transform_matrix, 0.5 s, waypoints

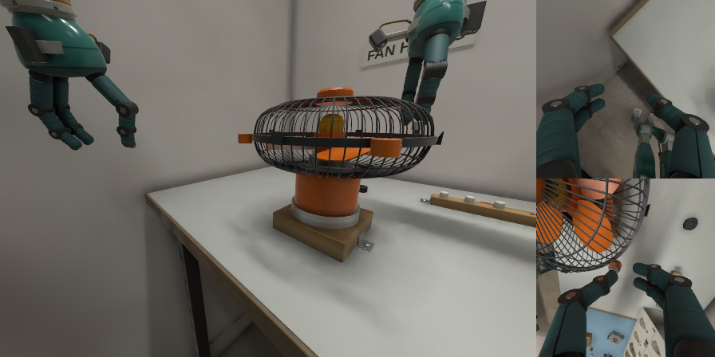R 532 -123 188, -12 3 -99, 96 -25 -13, 20, tips 0 -19 145, 12 18 147, -12 18 146. L 405 358 149, 26 10 -96, 27 -96 -2, 58, tips 0 38 146, 12 -37 147, -12 -37 146. Base. Head 15 16. Camera 190 24 165, 93 25 -27, 26 -97 0
right matrix: 0.251 0.960 -0.124 0.532 0.968 -0.249 0.033 -0.123 0.001 -0.128 -0.992 0.188; gripper: 0.020; thumb: 0.000 -0.019 0.145; index: 0.012 0.018 0.147; middle: -0.012 0.018 0.146
left matrix: 0.927 0.273 0.258 0.405 0.257 -0.962 0.096 0.358 0.274 -0.023 -0.961 0.149; gripper: 0.058; thumb: 0.000 0.038 0.146; index: 0.012 -0.037 0.147; middle: -0.012 -0.037 0.146
base: 0.000 0.000 0.000
head: 0.262 0.278

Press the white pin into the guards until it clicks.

right matrix: 0.251 0.960 -0.124 0.531 0.968 -0.249 0.033 -0.123 0.001 -0.128 -0.992 0.170; thumb: 0.000 -0.019 0.146; index: 0.012 0.019 0.147
left matrix: 0.927 0.275 0.256 0.405 0.258 -0.961 0.098 0.358 0.273 -0.024 -0.962 0.149; gripper: 0.059; thumb: 0.000 0.038 0.145
